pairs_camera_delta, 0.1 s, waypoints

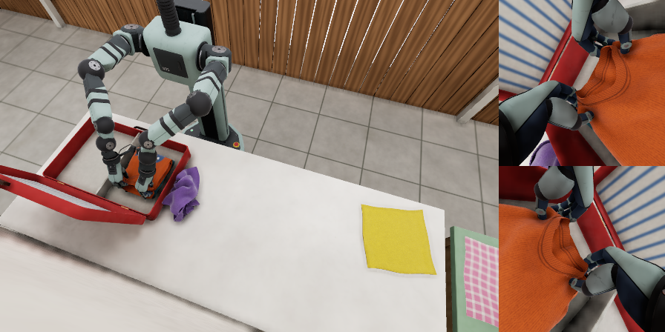R -541 60 1148, 2 33 94, 0 94 -33, 15, tips 13 28 104, 18 54 105, 4 56 104, -11 52 102. L -431 94 1129, 10 35 93, 59 -78 23, 13, tips 13 -30 103, 17 -57 105, 3 -55 105, -11 -53 102. Base. Camera 1082, 0 -48 -87

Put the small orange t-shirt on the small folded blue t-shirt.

R: position x=-1 y=-10 z=-17 rotation rx=-0.1 ry=-0.1 rz=+0.0 grip=+1 thumb thumb_x=+0 thumb_y=-2 thumb_z=+0 index index_x=+0 index_y=+0 index_z=+0 middle middle_x=+0 middle_y=+0 middle_z=+0 ring ring_x=+0 ring_y=-1 ring_z=+0 | L: position x=+1 y=-9 z=-18 grip=+3 thumb thumb_x=+0 thumb_y=+3 thumb_z=+1 index index_x=+0 index_y=+0 index_z=+0 middle middle_x=+0 middle_y=+0 middle_z=+0 ring ring_x=+0 ring_y=+1 ring_z=+0 | base forward=+0 left=-1 turn_left=+0.0
